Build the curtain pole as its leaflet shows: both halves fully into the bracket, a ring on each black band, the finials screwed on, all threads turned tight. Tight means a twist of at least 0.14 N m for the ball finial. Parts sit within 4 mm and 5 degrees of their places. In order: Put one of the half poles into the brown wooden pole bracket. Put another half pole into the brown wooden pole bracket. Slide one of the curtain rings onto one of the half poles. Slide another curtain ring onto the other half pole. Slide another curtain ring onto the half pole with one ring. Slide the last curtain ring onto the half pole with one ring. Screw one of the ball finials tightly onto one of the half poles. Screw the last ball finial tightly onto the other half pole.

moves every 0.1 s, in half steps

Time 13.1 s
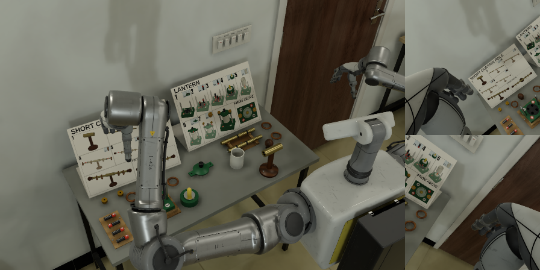C543 R646776618500600500457500590104t509490633i525612635m506613635r489613631e730750550 L443709467500600500544500410104t509510633i525388635m507387635r489387631e470724388

hold
hold
hold
hold
hold
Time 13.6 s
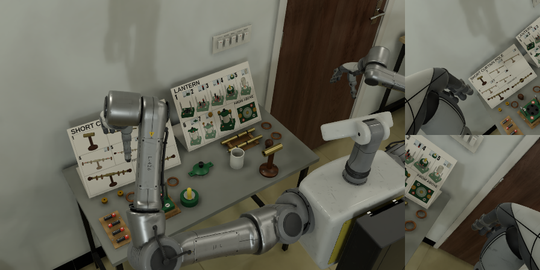C543 R647776618500600500457500590104t509490633i525612635m506613635r489613631e730749549 L444709467500600500544500410104t509510633i525388635m507387635r489387631e470724388

hold
hold
hold
hold
L501500502502500501500
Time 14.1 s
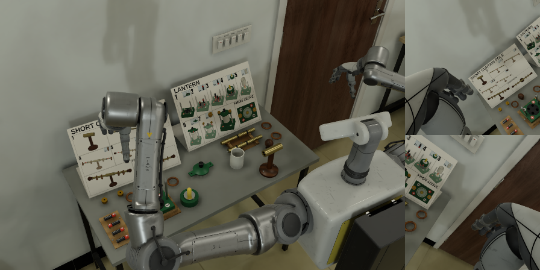C543 R646776618500600500457500590104t509490633i525612635m506613635r489613631e730749549 L443709467500600500544500410104t509510633i525388635m507387635r489387631e470724388

L497504510504500501500
L493506515505500504500
L492508519507502504500e494508505
L492510525509502505500e491512508
L490510533511502505500e492514506
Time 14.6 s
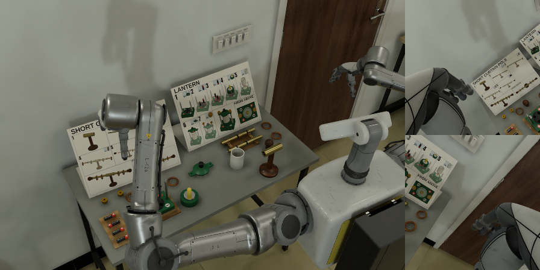C543 R646776618500600500457500590104t509490633i525612635m506613635r489613631e730749549 L441711472497600506543506410104t509510633i525388635m507387635r489387631e469726389

L488514538513504506500e495512503
L489516545512504508500e492516506
L491520550514506508500e489522509
L493518558518508510500e489522509
L494522563518510510500e488524511
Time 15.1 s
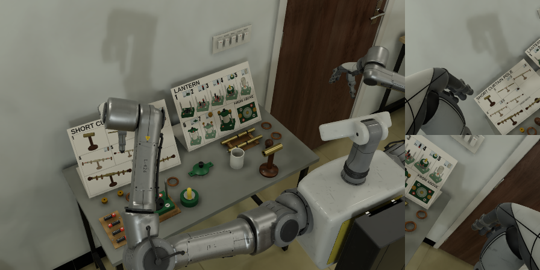C543 R646776618500600500457500590104t509490633i525612635m506613635r489613631e730749549 L438715485492598516538518410104t509510633i525388635m507387635r489387631e467730391

L498522570520510510500e488522513
L504522576522512511500e484526518
L511522581522516511500e483526522
L520522585522518511500e482526526
L528524588522520509500e481528530
